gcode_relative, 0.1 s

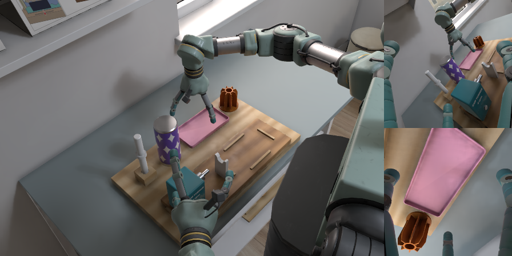R 590 -297 111, 0 0 -100, 95 -32 0, 142, tips 0 -82 147, 71 41 147, -71 41 147. L 389 82 302, 50 -87 -7, -87 -49 -5, 142, tips 0 82 147, 71 -41 147, -71 -41 147. Base. Camera 125 512 989, 36 -59 -72, -88 -47 -5

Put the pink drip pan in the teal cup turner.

T1 G91 G1 X0.2 Y-0.2 Z-3.3
